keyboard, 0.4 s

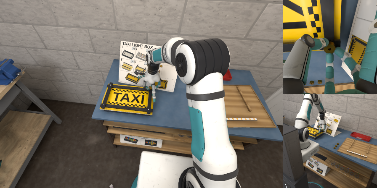R 65 708 584, 0 100 0, 90 0 43, 21, tips 0 -18 146, 110 -36 132, 10 15 146, -11 15 146, -107 -35 135. Base. Head 8 53. Camera 796, 0 80 60, 100 0 0

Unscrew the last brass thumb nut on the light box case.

> q46 x16 thumb 0 1 -1 index -7 2 5 middle -1 -1 -1 ring 1 -1 -1 little 5 2 5
